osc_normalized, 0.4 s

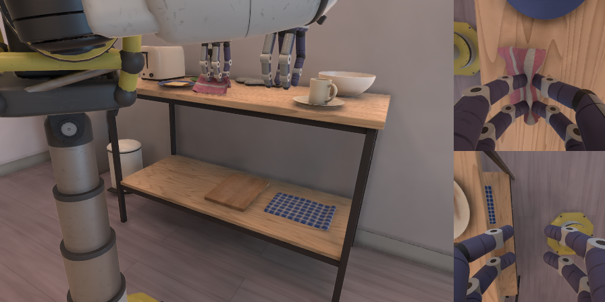R 631 -54 1020, 0 0 -100, -85 -53 0, 56, tips 30 -41 235, 29 41 234, -29 41 235, -29 -41 234. L 631 428 972, 0 -1 -100, 82 58 0, 2, tips 30 14 235, 29 -13 235, -29 -11 235, -29 17 235. Camera 6 -818 1140, 45 82 -36, 88 -48 3

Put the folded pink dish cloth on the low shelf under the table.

[0.000, 0.000, 0.000, 0.000, 0.000, 0.000, 0.44, 0.000, 0.000, 0.000, 0.000, 0.000, 0.000, 0.000, 0.000, 0.000, 0.000, 0.000, 0.000, -0.392, 0.162, 0.261, 0.005, -0.005, -0.085, 1.00, 0.000, 0.000, 0.000, 0.000, 0.000, 0.000, 0.000, 0.000, 0.000, 0.000, 0.000, 0.000]
